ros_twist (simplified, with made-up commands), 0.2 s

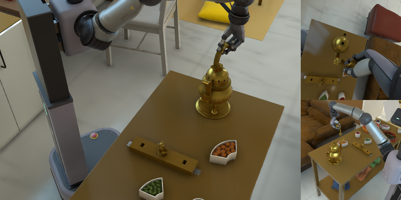R 404 -474 342, -67 0 -74, 74 0 -67, 4, tips 13 28 104, 20 45 106, 5 45 105, -8 35 49. Base. Camera -262 -1276 1071, 32 65 -69, 89 -45 -1

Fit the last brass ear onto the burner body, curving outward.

twist: {linear: {x: 0.179, y: 0.147, z: 0.007}, angular: {x: 0.02, y: 0.02, z: 0.59}}
gripper: {position: 0.000}
thumb: {thumb_x: 0.000, thumb_y: 0.000, thumb_z: 0.000}
index: {index_x: 0.000, index_y: 0.000, index_z: 0.000}
middle: {middle_x: 0.000, middle_y: 0.000, middle_z: 0.000}
ring: {ring_x: 0.000, ring_y: 0.000, ring_z: 0.000}
cmd_vel: {linear: {x: 0.000, y: 0.000}, angular: {z: 0.00}}
